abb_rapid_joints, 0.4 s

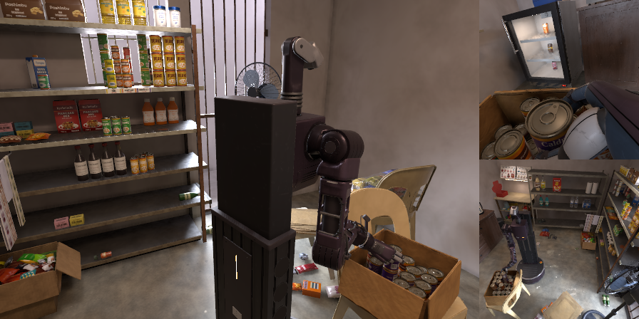R joints -10 4 -16 94 -60 -69 151, 415 -224 680, 77 -12 -62, -16 -99 0, 49, tips 13 8 105, 20 68 105, 5 71 105, -8 33 55, -18 33 50. Torso joints 641. Base. Camera -603 -556 1348, 60 74 -30, 77 -63 -1
MoveAbsJ [-10.2,4.4,-16.4,93.7,-59.6,-68.8,150.8], vmax, fine, tool0;
g_MoveTo 49.5;
Set_thumb [12.9,7.5,104.7];
Set_index [19.9,68.3,105.3];
Set_middle [5.1,70.9,105.4];
Set_ring [-8.0,33.5,55.3];
Set_little [-17.8,32.5,49.9];
Set_torso [640.9];
Set_base [0.0,0.0,0.0];

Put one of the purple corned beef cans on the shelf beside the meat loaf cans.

MoveAbsJ [-10.6,4.4,-16.2,96.4,-58.8,-69.8,148.5], vmax, fine, tool0;
g_MoveTo 30.8;
Set_thumb [14.9,39.2,97.7];
Set_index [18.9,53.6,103.4];
Set_middle [5.1,53.9,101.4];
Set_ring [-8.0,33.4,51.9];
Set_little [-16.8,32.5,47.9];
Set_base [0.0,-0.2,0.0];
